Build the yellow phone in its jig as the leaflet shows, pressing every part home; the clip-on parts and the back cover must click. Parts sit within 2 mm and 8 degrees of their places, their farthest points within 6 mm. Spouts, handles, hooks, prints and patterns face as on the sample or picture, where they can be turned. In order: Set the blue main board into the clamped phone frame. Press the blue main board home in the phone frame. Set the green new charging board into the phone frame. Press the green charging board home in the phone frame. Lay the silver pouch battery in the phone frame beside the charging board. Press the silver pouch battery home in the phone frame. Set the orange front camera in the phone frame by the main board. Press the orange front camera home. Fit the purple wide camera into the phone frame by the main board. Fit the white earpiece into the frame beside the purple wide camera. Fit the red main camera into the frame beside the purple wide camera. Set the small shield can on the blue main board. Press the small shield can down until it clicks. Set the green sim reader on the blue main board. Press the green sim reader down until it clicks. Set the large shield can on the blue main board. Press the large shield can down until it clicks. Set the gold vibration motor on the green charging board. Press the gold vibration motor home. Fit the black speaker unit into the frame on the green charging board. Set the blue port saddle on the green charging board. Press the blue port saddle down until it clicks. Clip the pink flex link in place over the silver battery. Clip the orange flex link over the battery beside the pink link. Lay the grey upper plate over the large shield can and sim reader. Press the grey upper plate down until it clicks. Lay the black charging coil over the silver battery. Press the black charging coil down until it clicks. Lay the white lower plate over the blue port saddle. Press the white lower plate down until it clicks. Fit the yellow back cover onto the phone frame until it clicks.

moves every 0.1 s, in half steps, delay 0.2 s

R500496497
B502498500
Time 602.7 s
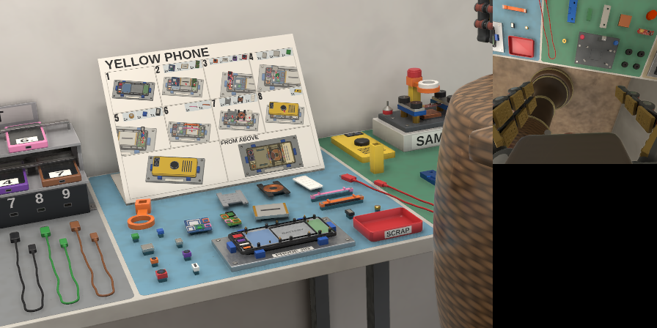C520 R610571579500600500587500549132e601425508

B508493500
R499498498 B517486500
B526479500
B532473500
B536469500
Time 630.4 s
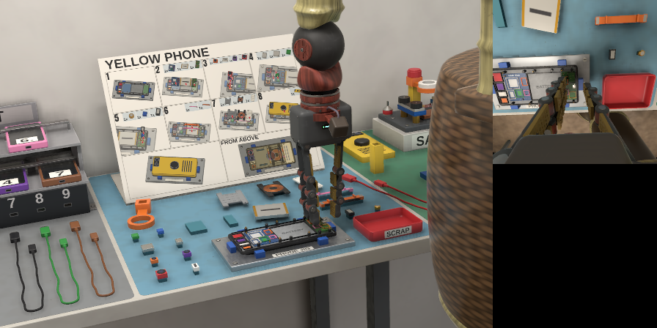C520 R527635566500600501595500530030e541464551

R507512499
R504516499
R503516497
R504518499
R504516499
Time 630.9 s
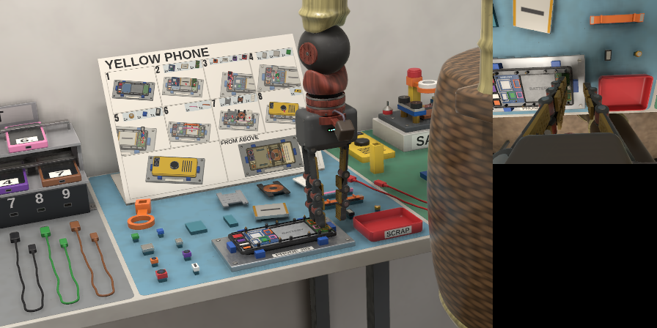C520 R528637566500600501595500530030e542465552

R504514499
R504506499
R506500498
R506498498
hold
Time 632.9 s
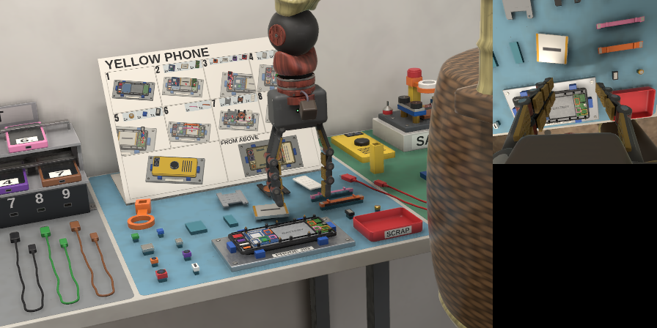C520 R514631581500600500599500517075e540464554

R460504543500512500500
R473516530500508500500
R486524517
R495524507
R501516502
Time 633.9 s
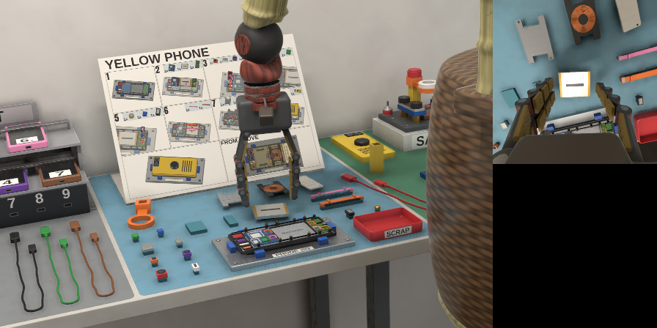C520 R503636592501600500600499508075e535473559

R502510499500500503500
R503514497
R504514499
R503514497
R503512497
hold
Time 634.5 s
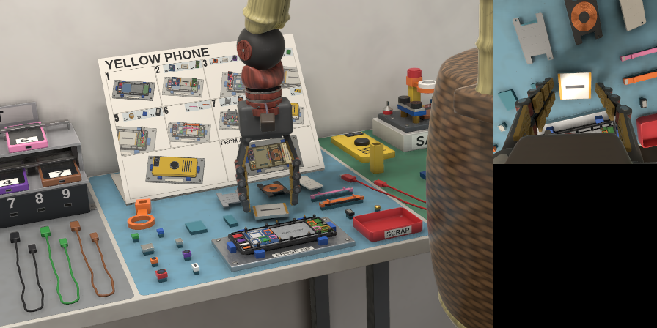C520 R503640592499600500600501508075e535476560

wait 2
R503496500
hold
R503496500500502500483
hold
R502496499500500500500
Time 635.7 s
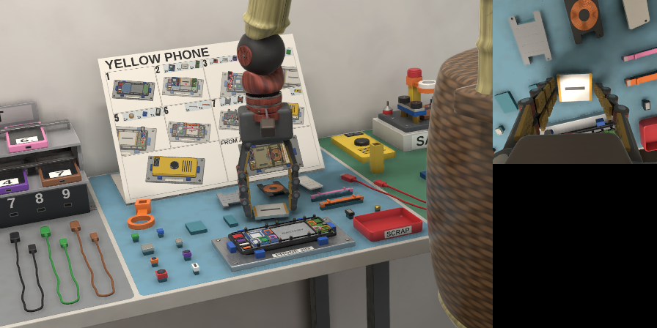C520 R503641592500600500600500507062e534477560

hold
R503496500500500500496
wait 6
R502484499
R502470499
R502454499
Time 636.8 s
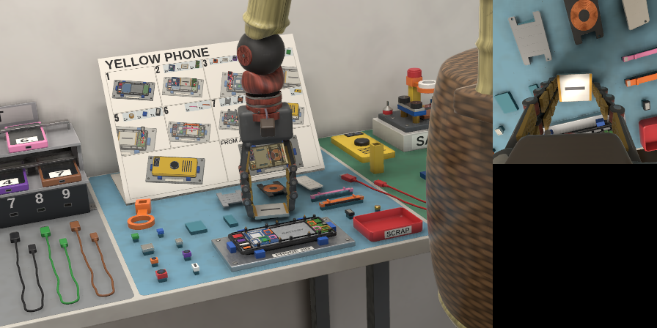C520 R503641592500600500600500507061e535477560

R505450493
R506456482500496500500
R512470467500492500500
R518486446500488500500
R522494430500486500500
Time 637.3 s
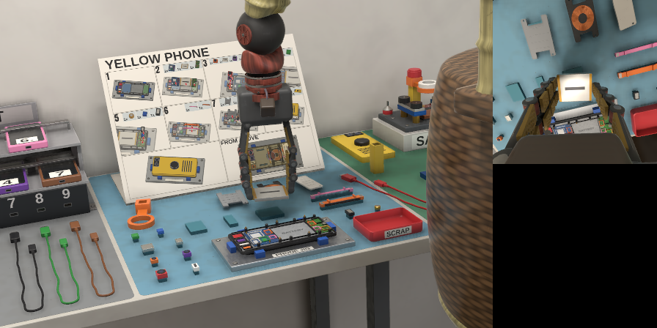C520 R504631589500600500600500510061e537468556

R525496414500482500500
R527496407500480500500
R528496415500482500500
R524498428499486498500
R516504450497490500500
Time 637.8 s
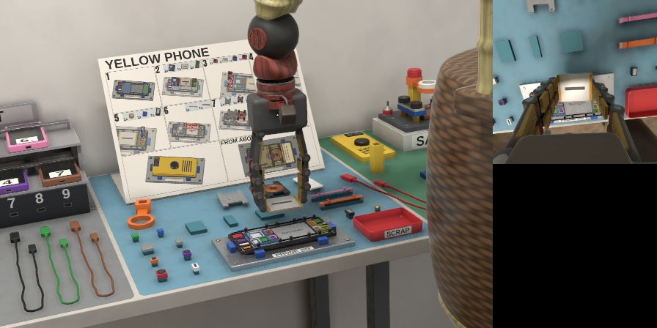C520 R510631569499600501597500524061e535462547

R512514467497492500500
R507518484
R504516492
R503508497
R503502497501500502500
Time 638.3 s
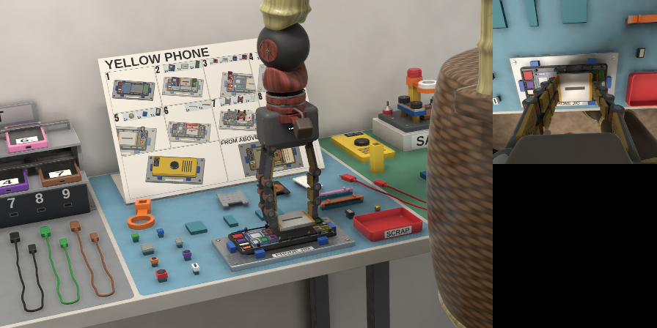C520 R512634561500600500595500530061e533464544

hold
hold
hold
R503500500
R503502500499500498500
R503506500
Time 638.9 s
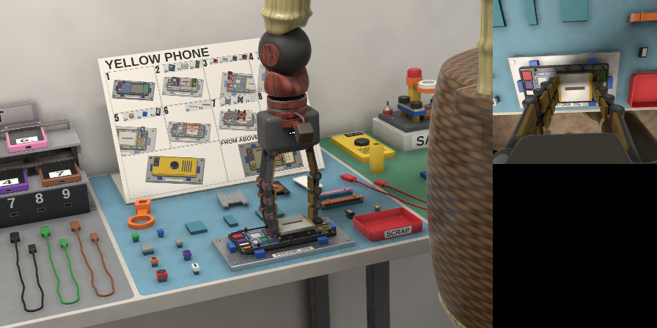C520 R512635561499600501595500530061e533465544

R503506500
R503506500
R502502499
R502500499
hold
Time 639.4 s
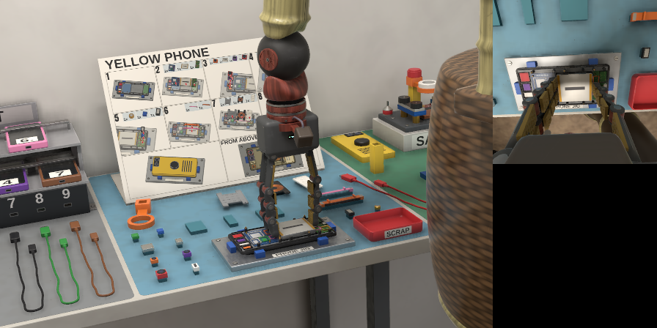C520 R512637561500600500595500530061e532467545

hold
R502500499500500500510
R502500499500500500506
hold
hold
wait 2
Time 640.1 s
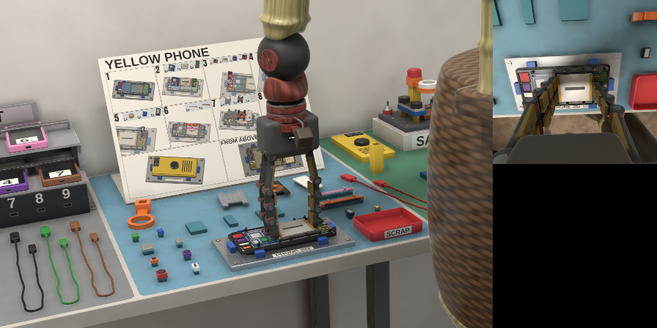C520 R512637561500600500595500530064e532467545

hold
hold
R504490499
R506486501
R518484503
R532488507
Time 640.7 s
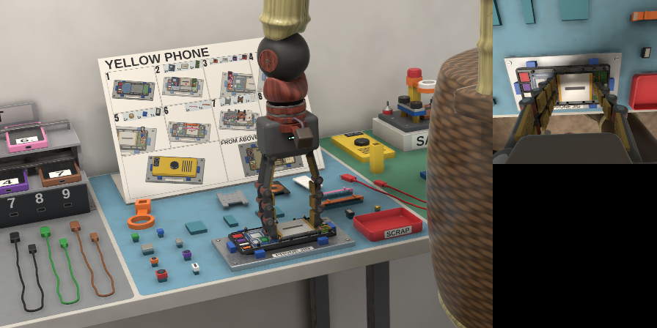C520 R512637561500600500595500530068e533466545

R544494510
R547498513
R538502508
R521502506
R508506501
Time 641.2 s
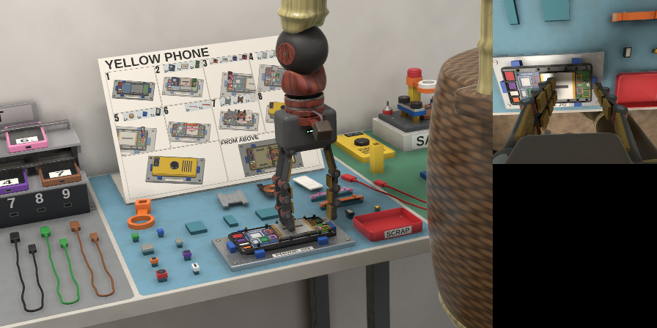C520 R521636563500600500595500530068e538465549

R504510499
R503510497
R506512498
hold
hold
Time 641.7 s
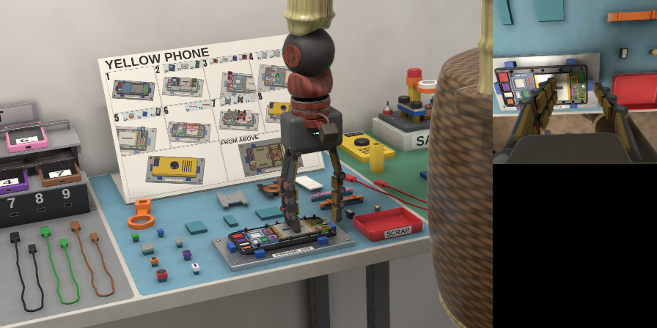C520 R522637564499600500595501530068e538466549

R506504498
R506500498
R504498499
hold
hold
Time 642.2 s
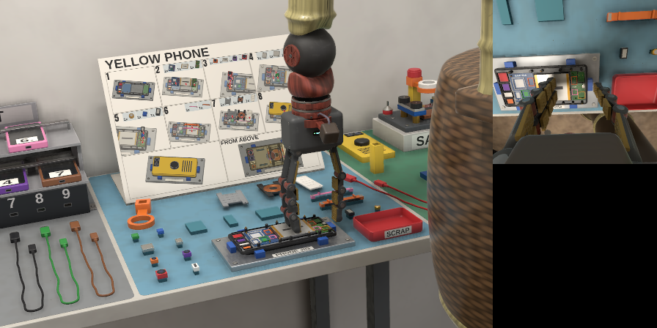C520 R522637564499600500595501530068e538466550

R503490497502500499460
R503478497502500499460
R499466498500500500460
R490464498
R476474493
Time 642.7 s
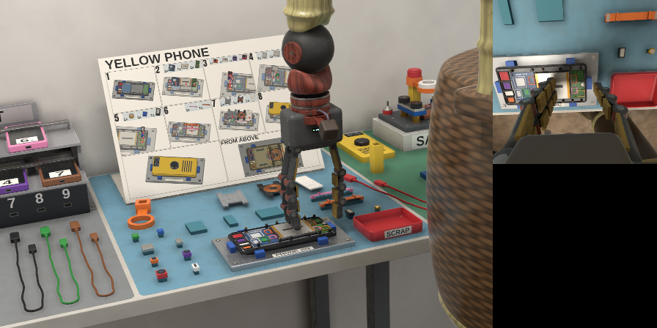C520 R522635564500600500595500530068e538464549

R458486490500500500463
R436494485
R418498482
R404498478
R397498476
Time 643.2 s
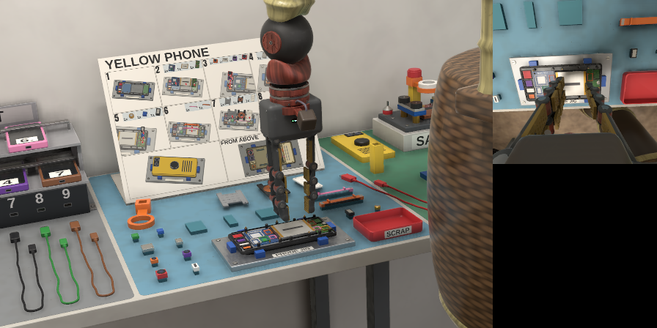C520 R509631561500600500595500530028e533462542

R393496474
R392496475
R393496477498498501500
R394498476
R396496477
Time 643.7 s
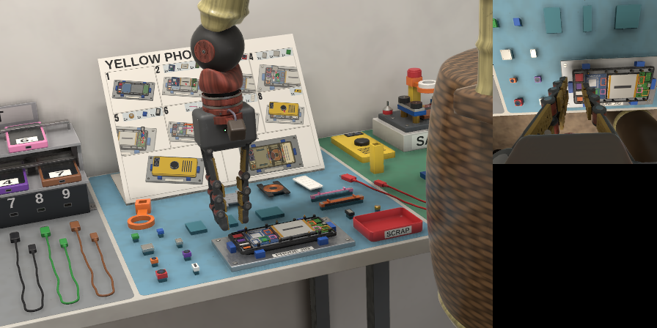C520 R482631555501600500595499530025e521467534

R401496478
R414496480
R430500485
R453510490
R471520493
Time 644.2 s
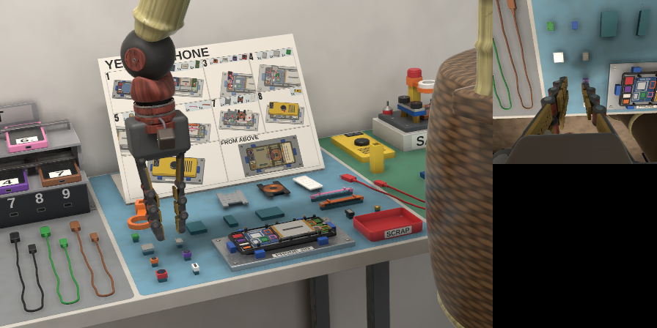C520 R458631550501600500595499531025e511474528

R489526496
R499522498
R502510499
R503502500501500502500
hold
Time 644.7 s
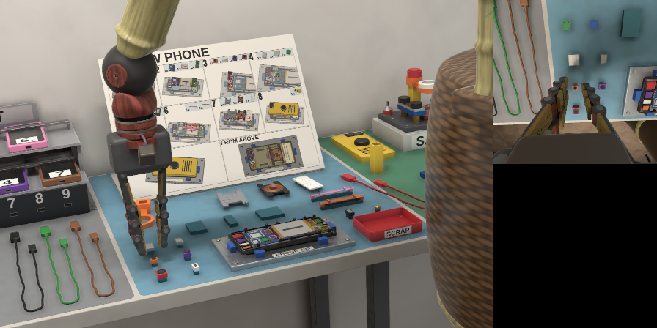C520 R454637549501600500595499531025e508480528

hold
R503496497
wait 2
R503502500
R504506499
R504512499
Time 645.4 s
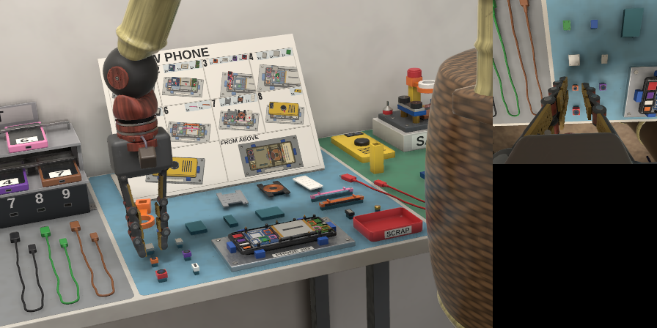C520 R454637549500600500595500531025e508480528

R502512499
R502512499
R502508499
hold
R503498500
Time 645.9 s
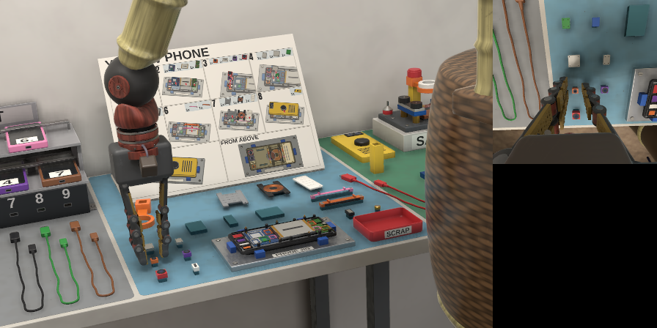C520 R454641549500600500595500531025e507483528

R503496500
hold
hold
R503496500500500500483
hold
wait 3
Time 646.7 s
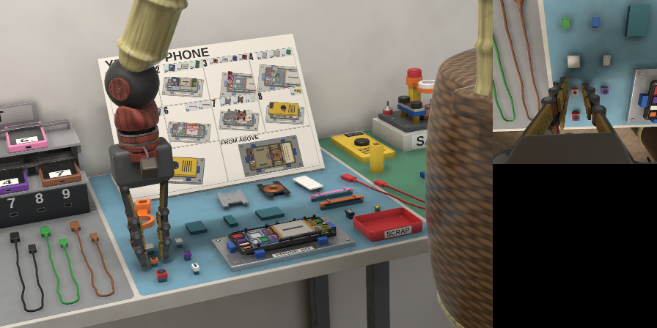C520 R454641549500600500595500531019e507484528

hold
hold
R502496499500500500496
hold
hold
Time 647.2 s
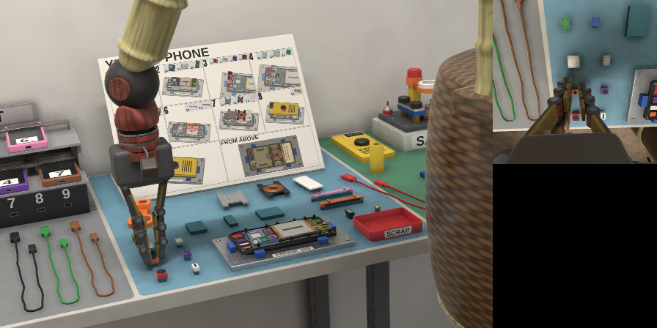C520 R454641549500600500595500531011e507484528

hold
R504496499
hold
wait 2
R502484499
R502470499
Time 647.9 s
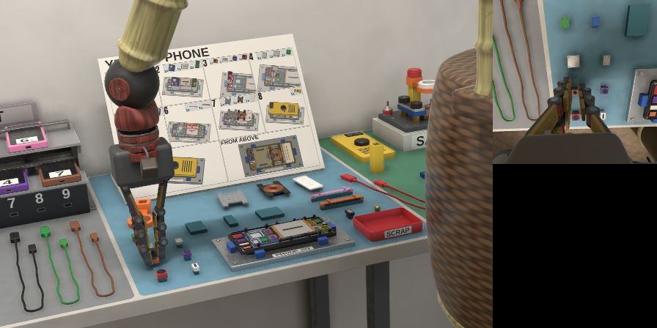C520 R454641549501600500595499531011e507484528

R503454500
R510450500
R520456499
R533472499
R551486499501500502500
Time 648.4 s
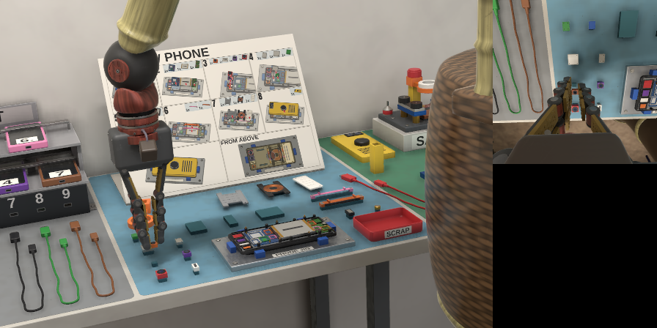C520 R455632549500600500595500531011e510476527

R567494499503500500500
R582496499503500500500
R592496499503500500500
R595496499504502502500
R592496499504502499500
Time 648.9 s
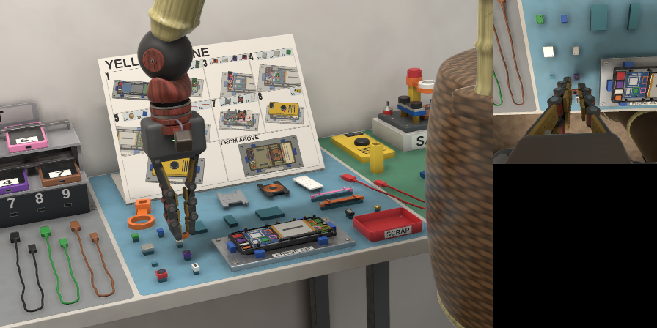C520 R472631549499600502595500531011e517468529

R581496498
R566498498502500499500
R548506499
R533516499503500500500
R518520500
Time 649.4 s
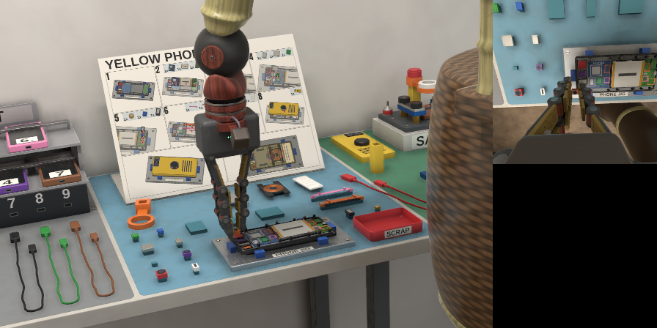C520 R490631549499600504595500530011e523464530

R509518498
R503508500
hold
hold
hold
